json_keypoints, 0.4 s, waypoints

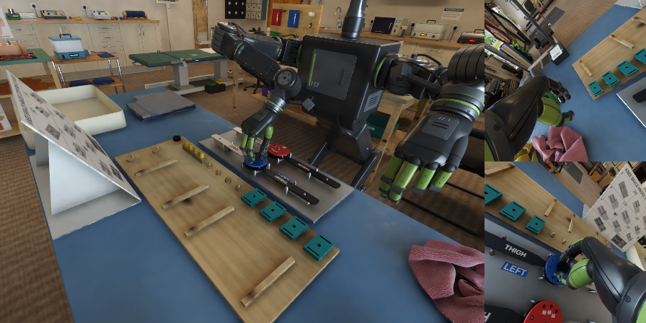R 455 26 64, 0 -1 -100, 99 -11 0, 19, tips 14 30 124, 24 63 125, 6 64 125, -10 40 59, -21 39 53. L 479 392 181, 0 1 -100, -100 -1 0, 24, tips 15 -27 125, 24 -67 125, 6 -67 125, -10 -40 66, -21 -39 60. Base. Camera 906 456 440, -57 -62 -55, -76 65 4
{"right": {"points": [455.2, 27.3, 183.7, 436.0, 28.5, 63.7, 474.9, 24.3, 63.8], "thumb": [13.9, 29.5, 123.8], "index": [23.6, 63.1, 125.5], "middle": [6.1, 64.1, 124.7], "ring": [-9.6, 40.0, 58.8], "little": [-21.1, 39.5, 53.0]}, "left": {"points": [478.8, 391.3, 300.5, 456.6, 392.1, 180.5, 500.8, 392.4, 180.5], "thumb": [15.0, -27.4, 124.7], "index": [23.6, -66.6, 125.4], "middle": [6.0, -66.5, 125.4], "ring": [-9.8, -40.2, 66.1], "little": [-21.2, -39.1, 59.7]}, "base": [0.0, 0.0, 0.000]}

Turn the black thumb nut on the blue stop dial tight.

{"right": {"points": [454.8, 27.5, 183.5, 448.2, 37.5, 63.5, 461.1, 16.9, 63.5], "thumb": [17.0, 50.9, 116.9], "index": [21.7, 51.9, 122.1], "middle": [5.7, 53.3, 120.6], "ring": [-10.1, 41.4, 56.6], "little": [-20.6, 39.4, 53.0]}, "left": {"points": [478.5, 390.9, 300.8, 456.2, 391.7, 180.8, 500.6, 392.0, 180.8], "thumb": [15.1, -26.7, 124.4], "index": [23.8, -66.6, 125.6], "middle": [6.1, -67.7, 125.2], "ring": [-9.9, -40.5, 66.0], "little": [-21.4, -39.2, 59.4]}, "base": [0.9, 0.0, 0.000]}
